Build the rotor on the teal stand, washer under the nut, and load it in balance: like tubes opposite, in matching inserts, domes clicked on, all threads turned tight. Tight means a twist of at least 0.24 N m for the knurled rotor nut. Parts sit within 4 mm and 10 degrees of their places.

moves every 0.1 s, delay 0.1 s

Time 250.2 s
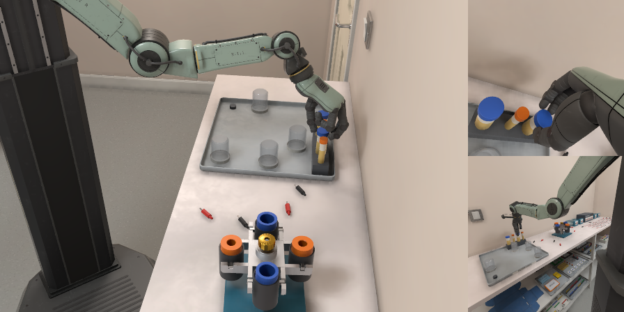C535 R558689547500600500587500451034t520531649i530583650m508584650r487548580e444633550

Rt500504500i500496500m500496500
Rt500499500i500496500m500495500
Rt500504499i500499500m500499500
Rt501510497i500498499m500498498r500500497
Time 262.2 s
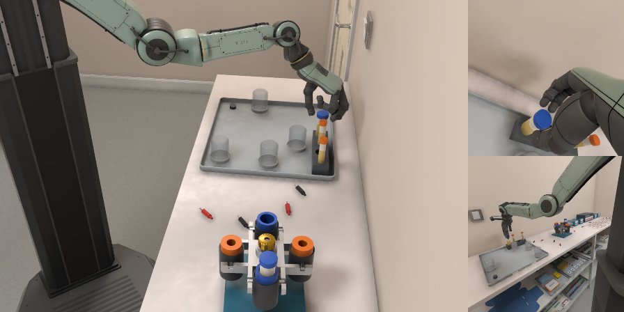C535 R561689569500600500594500467045t520524648i531588650m508588650r487548580e447630558

Ri500496500m500495500
Rt500503500i500496500m500495500
Ri500496500m500495500
Rt500503500i500496500m500495500
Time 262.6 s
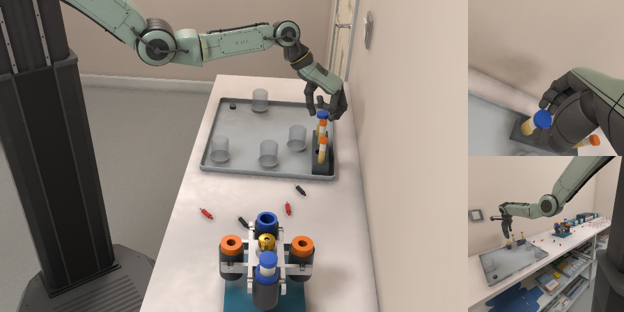C535 R561689569500600500594500467034t520529648i531582650m508581650r487548580e447630558

Rt500503500i500496500m500495500
Ri500496500m500495500
Rt499498500i500496500m500501500
Rt499500500i500501500m500499499
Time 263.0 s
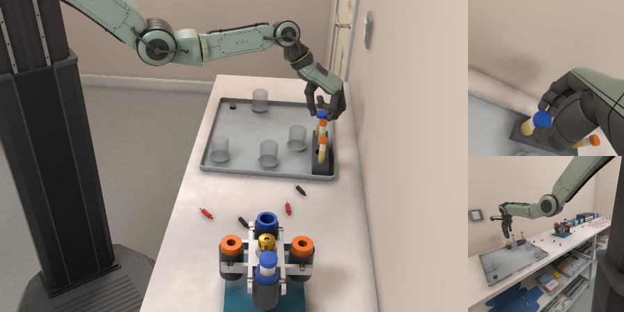C535 R561689569500600500594500467029t520530648i531578650m508577650r487548580e447630558

Rt500506499i499499500m500497499r500500499
Rt501511498i499498499m500495498r500500496
Rt501508499m500496499
R499498500t501507499i500497499r500500496
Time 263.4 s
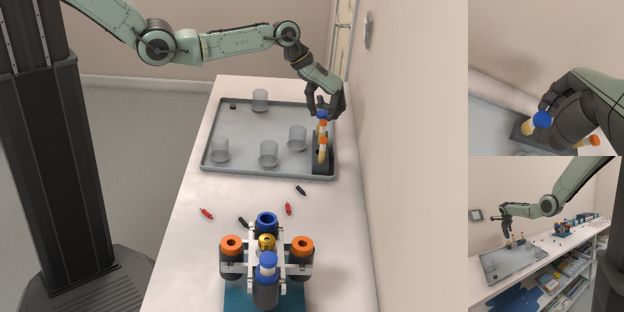C535 R561689569500600500594500467028t520531648i530578650m508577650r487548578e447630558

R500488500t501508498i500496499m500495498r500500497
R500474500r500500497
R500459500r500501497
R499450499t500509498i499496499r500501497
